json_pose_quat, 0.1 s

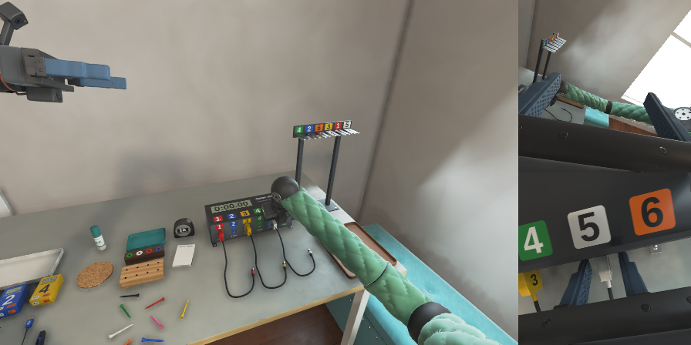R 827 -272 46, 37 2 -93, 6 -100 0, 36. L 641 100 591, 1 -99 -13, -97 -4 25, 110. Camera 151 -25 643, 85 -24 -47, -27 -96 0
{"right": {"position": [0.827, -0.272, 0.046], "rotation": [0.004, -0.982, -0.028, -0.186], "gripper": 0.036}, "left": {"position": [0.641, 0.100, 0.591], "rotation": [0.520, 0.596, -0.455, 0.408], "gripper": 0.110}}

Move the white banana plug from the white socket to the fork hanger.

{"right": {"position": [0.827, -0.272, 0.045], "rotation": [0.005, -0.982, -0.030, -0.186]}, "left": {"position": [0.641, 0.099, 0.591]}}
